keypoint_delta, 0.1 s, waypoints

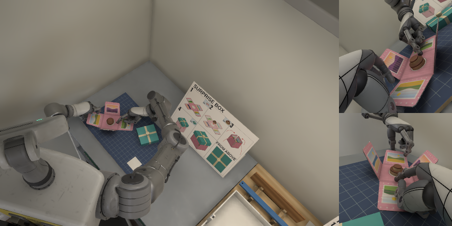R -71 1393 727, -30 88 -37, -92 -16 36, 0, tips 27 86 102, 31 119 131, 5 43 71, -11 40 63. L -269 1365 765, 29 93 21, -82 35 -46, 26, tips 15 -21 122, 17 -80 123, 7 -47 81, -11 -44 71. Base. Camera 1393, 9 86 51, 99 -10 0

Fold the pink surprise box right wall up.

R499502500503500499503500499t500500500i498498501m500500499r500500500 L513472503506501494504500495t500500500i500501500m500500500r500501500
